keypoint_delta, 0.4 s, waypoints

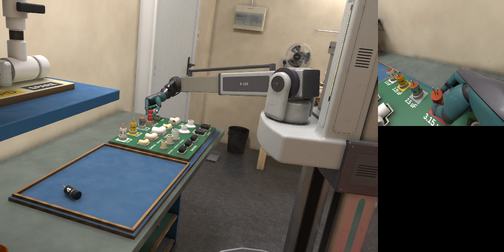R -152 452 1609, -2 72 -70, -100 2 5, 6, tips 15 27 122, 16 63 122, 7 33 70, -8 29 64, -17 31 56. Base. Camera 1337, 3 30 95, 99 -11 0

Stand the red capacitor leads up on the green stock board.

R501511500492500501505500501t502514496i502489498m500500501r500500500l501500501 B500500500
